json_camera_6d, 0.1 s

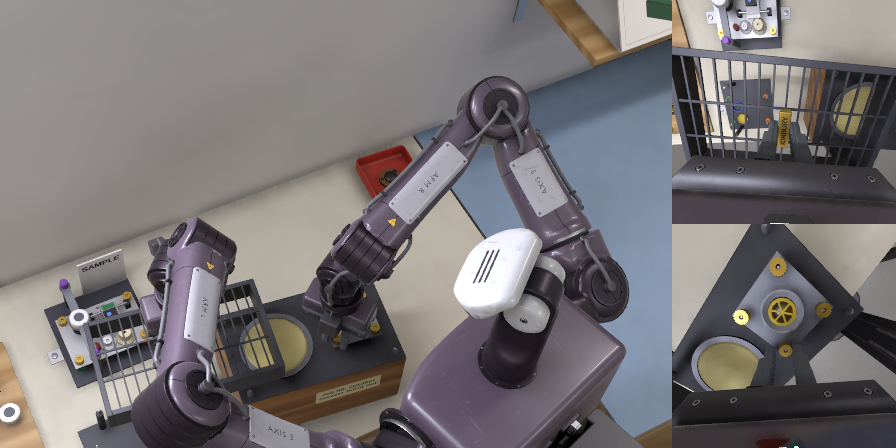R 0 188 1857, -6 57 82, 91 38 -20, 21. L -241 182 1760, -6 58 82, 94 -24 24, 14. Base. Camera 1802, 7 -57 -82
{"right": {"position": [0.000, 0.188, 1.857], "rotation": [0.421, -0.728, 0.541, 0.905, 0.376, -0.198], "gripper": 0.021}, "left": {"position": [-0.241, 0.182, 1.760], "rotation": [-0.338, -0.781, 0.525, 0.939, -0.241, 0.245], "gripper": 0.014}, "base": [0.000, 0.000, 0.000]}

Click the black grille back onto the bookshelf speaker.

{"right": {"position": [0.003, 0.187, 1.859], "rotation": [0.324, -0.760, 0.564, 0.944, 0.299, -0.139], "gripper": 0.021}, "left": {"position": [-0.242, 0.182, 1.759], "rotation": [-0.338, -0.781, 0.525, 0.939, -0.242, 0.244], "gripper": 0.000}, "base": [0.000, 0.000, 0.001]}
